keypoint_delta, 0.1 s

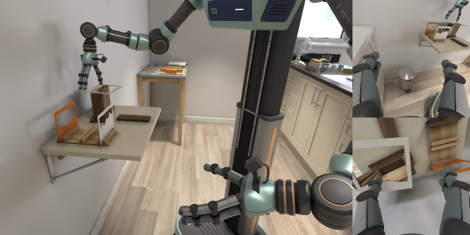R -390 281 1016, -2 99 -11, -26 -11 -96, 124, tips 0 -72 146, 12 68 148, -12 69 148. L 59 323 367, -88 26 39, 39 -5 92, 126, tips 0 75 145, 12 -74 147, -12 -74 147. Base. Camera 469, 1 40 92, 100 -3 0

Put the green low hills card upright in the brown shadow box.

R500500500501500504499499496t500497499i500506499m500505499 L500500500500500500500500500 B500500500
